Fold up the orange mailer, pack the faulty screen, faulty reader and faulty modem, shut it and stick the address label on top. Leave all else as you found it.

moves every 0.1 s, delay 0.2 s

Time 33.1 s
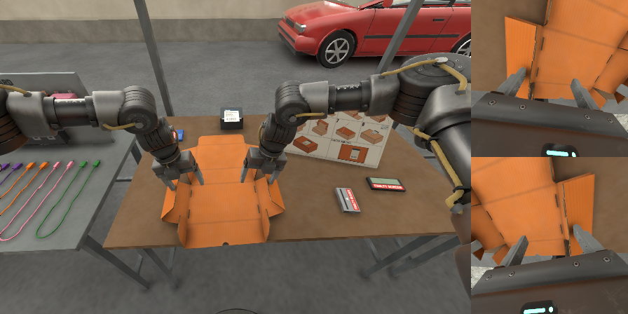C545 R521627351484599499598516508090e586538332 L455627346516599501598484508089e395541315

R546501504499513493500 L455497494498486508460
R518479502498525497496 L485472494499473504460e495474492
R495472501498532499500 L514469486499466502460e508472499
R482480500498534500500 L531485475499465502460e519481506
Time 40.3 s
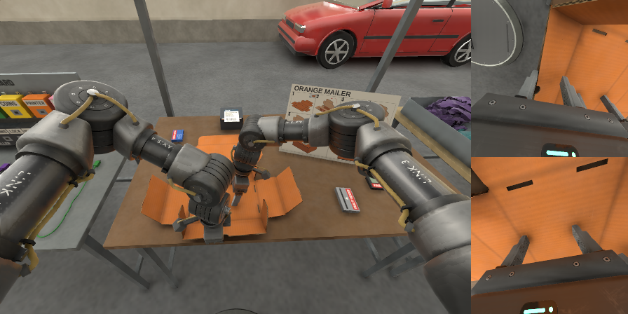C544 R497653357479598498508500400086e564562337 L484645318498599516492484598045e435546325

R501511499e499503500 L499497523491500499500
R500511499 L499506517492500499481
L499511510495499499500
L499514506498499500500
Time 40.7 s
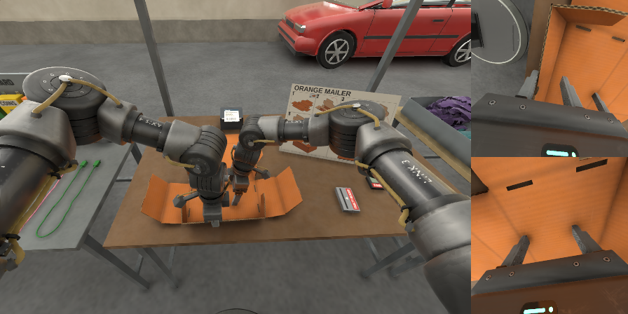C544 R497652357479598498508500400085e564562336 L483639326500600505492495600044e430542324

L499511503
L499506503500500500474
hold
hold
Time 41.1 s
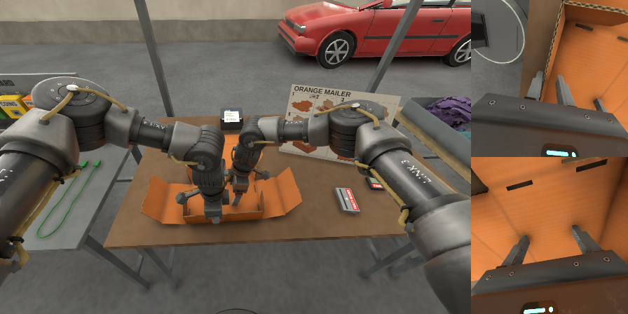C544 R497653357479598498508500400085e563562336 L483644328500600500492500600019e429546324

L500501500
hold
hold
R500503499500499500513 L500503500
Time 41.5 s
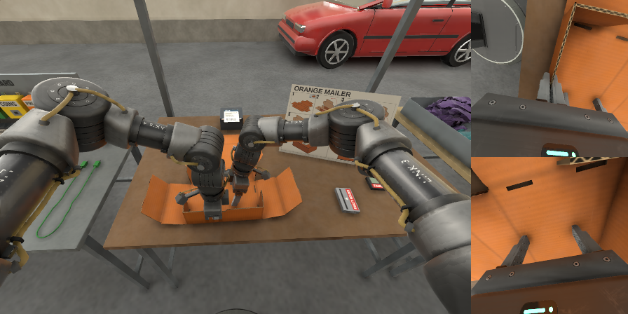C544 R497653356479598498508500400085e563562336 L483644328500600501492499600003e429546324

R501495502500499499500 L500504500
R505485518500500496500
R509477537501500492500
R514478548501500489500 L500504500
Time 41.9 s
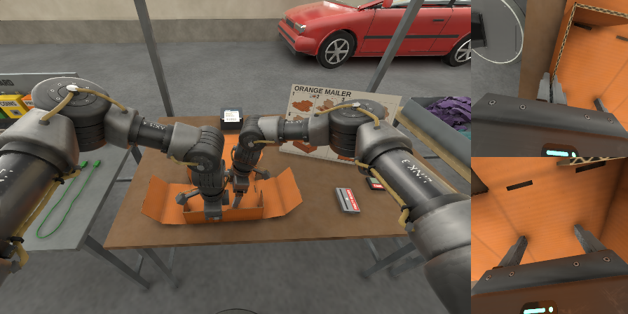C545 R497652356480598498509500400098e562559336 L483644328500600500492500600002e429546324

R519483548501500488500
R526491541501500490500
R531498531502500493500
R534504517501500496500
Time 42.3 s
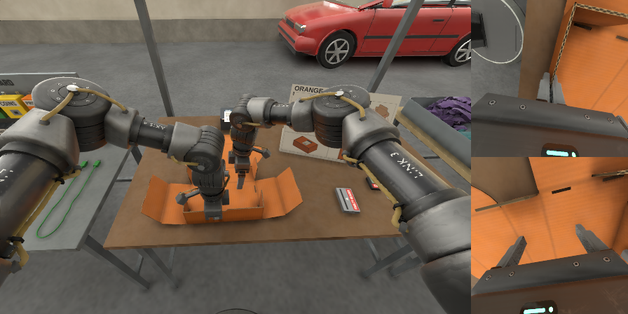C544 R504643375494600499509499400098e548553335 L483644328500600500492500600002e430546324

R533506506
R521505501
hold
hold
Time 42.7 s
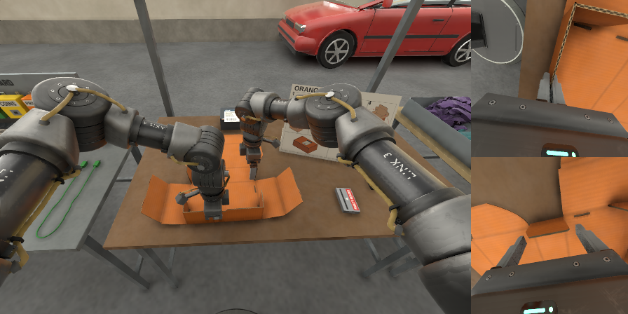C544 R517645381499600500509500400098e553554336 L483644328500600500492500600002e429546324

hold
hold
hold
R503501500500500499488
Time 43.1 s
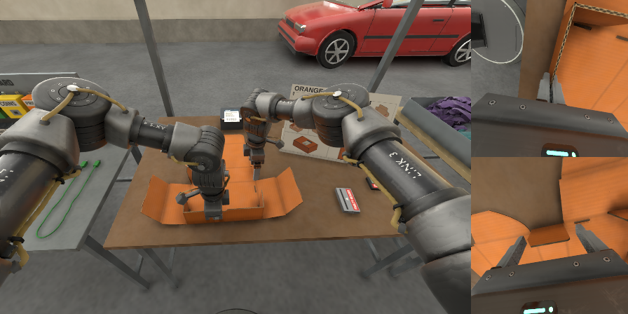C544 R517645381499600500509500400098e553554336 L483644328500600500492500600002e430546324

R505501499
R505499496500501500500
R503497492
R502495491e512490501
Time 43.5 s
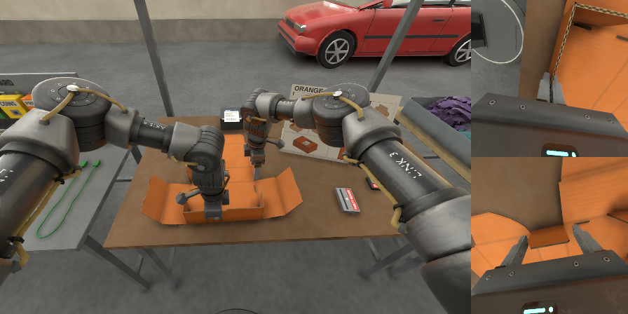C544 R518645381500600500509500400086e554554336 L483644328500600500492500600002e430546324

R501493490e510488501
R501490489e510490500
R502488486
R502487483
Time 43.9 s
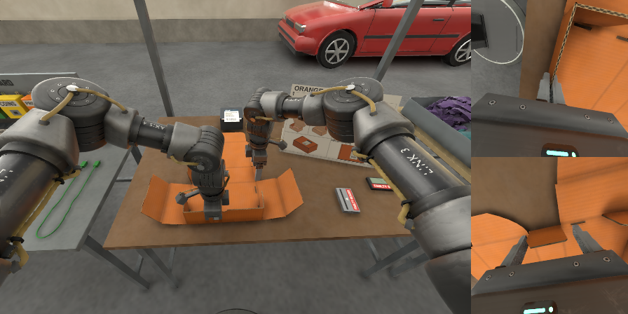C544 R519643378500600501508501400087e558550336 L483644328501600500493500600003e429546324

R502488480
R502489476
R502491471e516486498
R501494468e512486498
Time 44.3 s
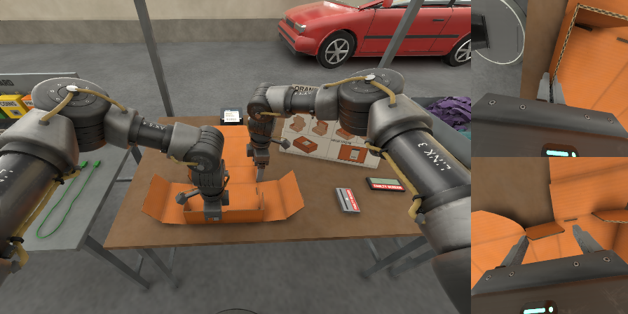C544 R520636372500600502508502400088e566545336 L483644327501600499494501600003e429546324

R501499466e511490498
R501504468e511499499
R502509470
R501514475
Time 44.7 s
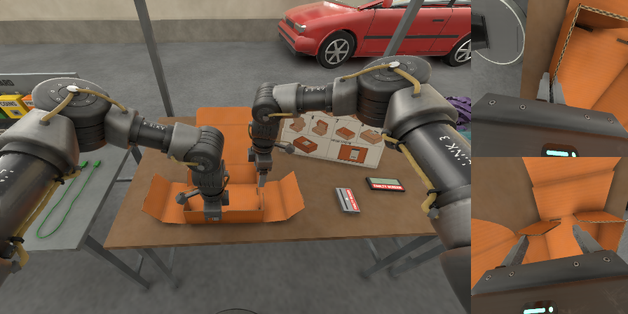C544 R520633360500600503508503400087e572540335 L483644328501600499494501600003e430546324

R501516481 L500504503
R500515488
hold
hold
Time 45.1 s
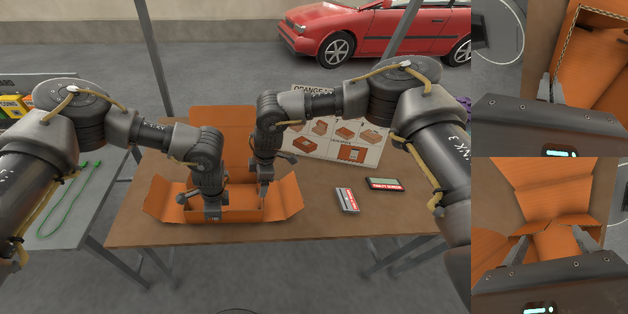C544 R520634352500600504508504400086e574541336 L483644328500600500494500600003e430546325

hold
hold
R501512502496499500491 L500504503500498501527
L501503502500501501500
L502501501500504500537
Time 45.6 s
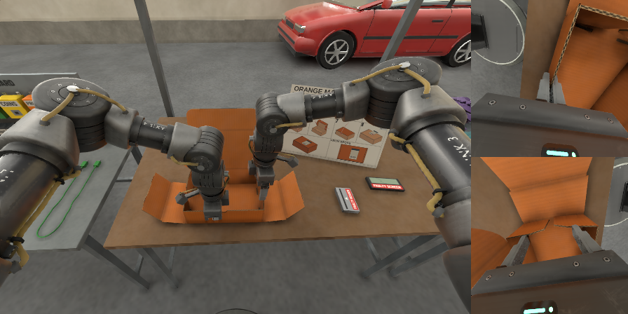C544 R520634351500600503508503400085e574541336 L483644328500600500494500600003e430546325

L503497502499504500500
L500490502500503500525
L495472503502511501500
L487455504503521502472
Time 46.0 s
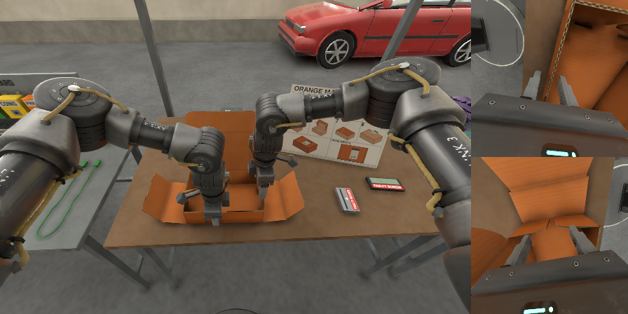C544 R520635351500600502508502400076e574541336 L484644328500600500498500600040e430546325

L471460511504527502500
L454477518504529502500e460472489
L443490524504529502500e451481487
R501511501 L441494525504528502500
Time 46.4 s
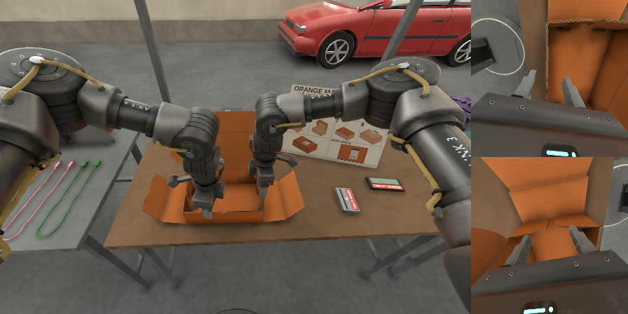C544 R520635351500600502508502400076e573541336 L475628330499600506528495596040e419531321

L441496523504527503500
L442497521504527504500
L447499516504529507500
L451501512505531511500e476492486
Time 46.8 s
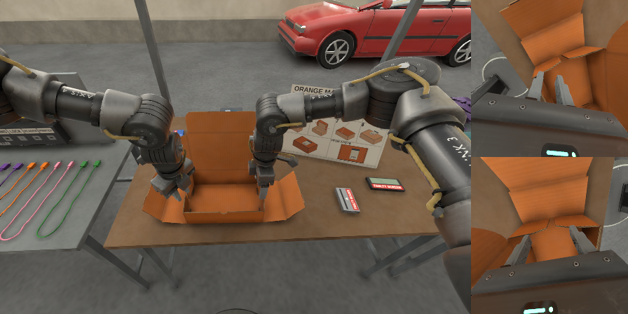C544 R520635351500600502508502400076e574541335 L455625338499599512560491580024e404527316

L454502509505532513500
R501510502 L455503508505532514500e476501487
L456505508505532514500e470510486
L459510508505530513500
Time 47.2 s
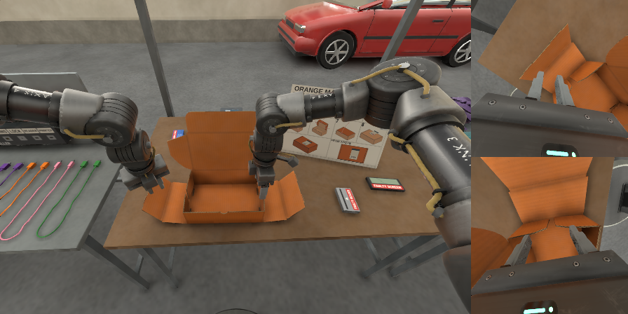C544 R520635351500600502508502400076e574541336 L431625343492597521591498542024e388525308

L471519508504522509500
L484530508503513504500e482533496
L493537508502507501500e484540498
L496537508501505499500e491534500
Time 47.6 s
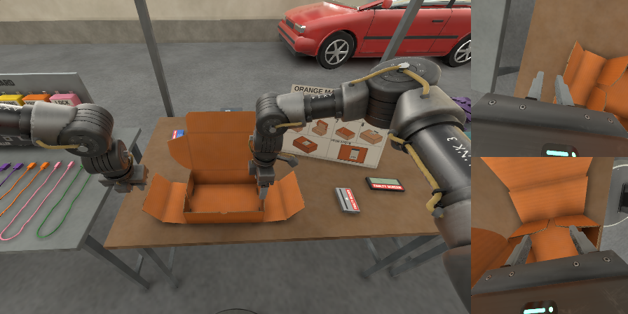C544 R520635351500600502508502400076e574541336 L417630345487594531599511507024e379534305

L499524506501503499500
L500510503
L501502502
hold
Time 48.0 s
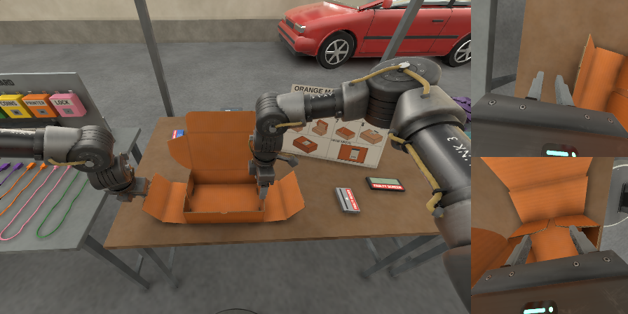C544 R520634351500600502508502400076e574541335 L415642347490593534599510502024e376542304

hold
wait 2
L501502503
hold
hold
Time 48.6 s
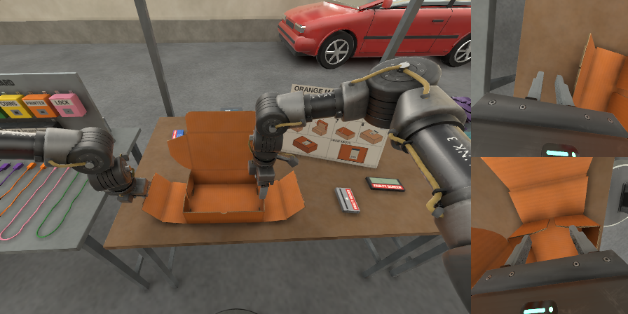C544 R520634351500600502508502400076e574541336 L415642347490593534599510502024e376543304

hold
L510501502500500496536
L519501501500500493540
L526499501499500491540
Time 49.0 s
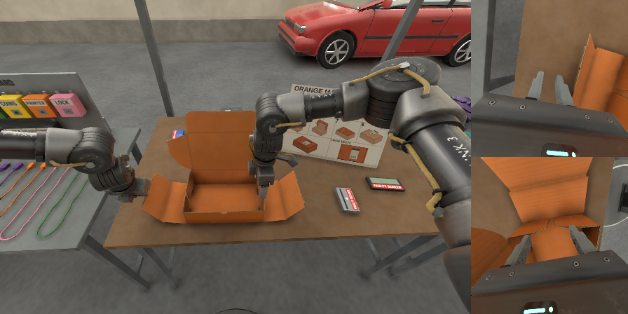C544 R520634351500600502508502400076e574541336 L417642348491594534600508502024e376543305

L530497503499500490540
L532490503500500488537
L533484502500500486524
L537486502500500482500
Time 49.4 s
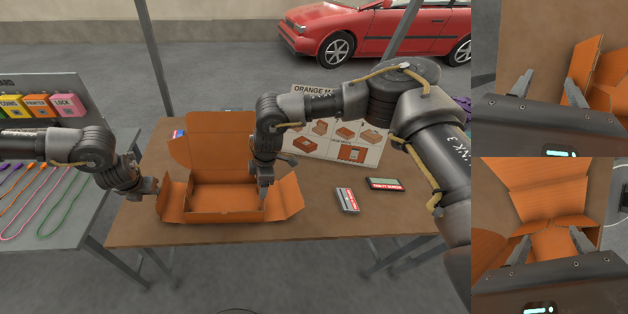C544 R520634351500600502508502400076e574541335 L428640347505594534600494502076e375544304

R501511501 L541494503500501479500e490512493
L542502503500501480500
L540506503500500484492
L538507503500500491500
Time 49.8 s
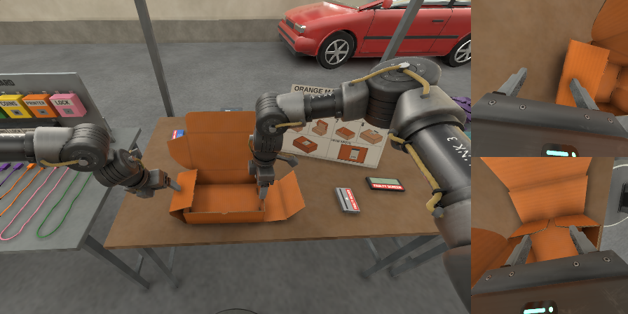C544 R520635351500600502508502400076e574541336 L442635348526590534596471501086e373546302

L536506503500500498484
L531504503500500503500
L526504502499500507490
L518505502499500508500
